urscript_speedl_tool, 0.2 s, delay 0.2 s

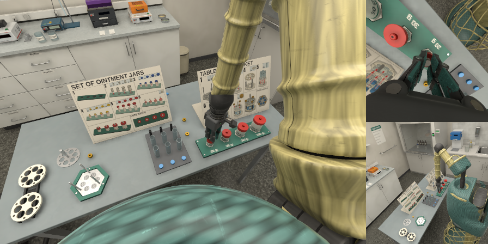R 134 636 428, -1 100 -2, -70 -2 -72, 13. Base. Head -20 51. Camera 1602, 0 78 62, 100 0 0

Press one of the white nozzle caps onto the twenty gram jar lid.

speedl(in_tool([0.003, 0.001, 0.000, 0.02, 0.02, -0.02]), a=5)
rq_move(177)
set_base([0.000, 0.000, 0.00])
set_head([0.00, 0.00])
